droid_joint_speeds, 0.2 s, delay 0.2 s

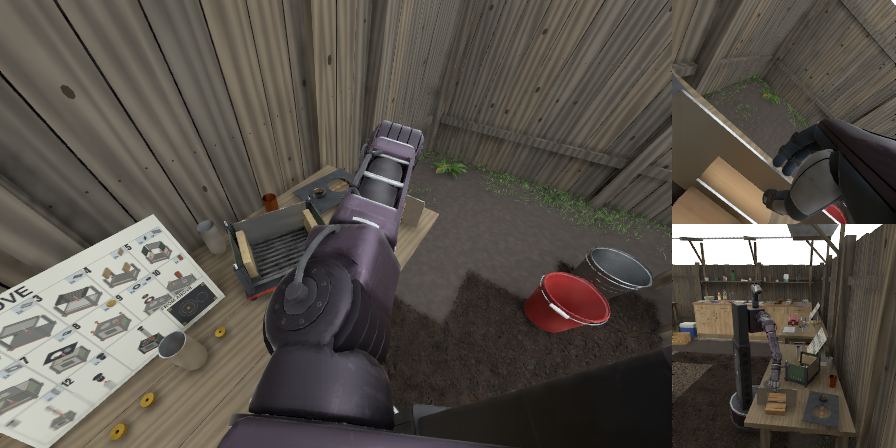R joints 63 108 -146 53 90 -19 96, -100 -777 853, -8 -12 -99, -54 -83 14, 22, tips 13 22 104, 20 57 105, 5 57 105, -8 34 55, -18 33 50. Torso joints 651. Base. Head -85 46. Camera 55 -84 1373, 6 -69 -72, -100 -9 0

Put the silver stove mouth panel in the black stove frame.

[-0.06, 0.01, 0.03, 0.04, -0.06, 0.01, 0.09, 0.73, 0.000, 0.000, 0.000, 0.000, 0.000, 0.000, 0.000, 0.000, 0.000, 0.000, 0.000, 0.000, 0.000, 0.000, 0.000, 0.000, 0.000, 0.000, 0.00, 0.00, 0.00]
